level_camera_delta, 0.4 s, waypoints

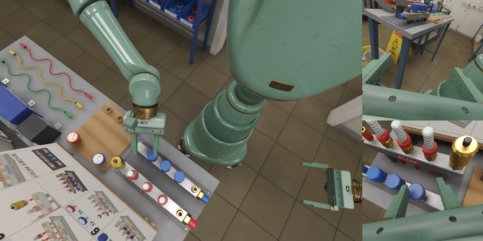R -77 554 126, -4 73 -68, -100 0 6, 50. L 451 619 41, -96 21 19, 18 -6 98, 110. Base. Camera 673, 5 92 38, 100 -6 0

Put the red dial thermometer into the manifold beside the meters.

R408503521500526501506 L500500500500500500500
